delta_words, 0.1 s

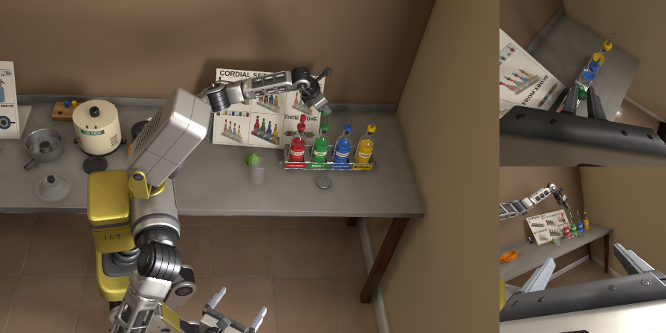R 63 1288 676, 49 16 86, 87 -7 -48, 110. L 355 1295 1445, 55 81 22, 37 0 -93, 17. Base. Camera 1588, 5 75 66, 100 -6 0

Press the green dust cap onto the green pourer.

R right 0 L right 15 down 11 away 5 tipaway 0 close 17
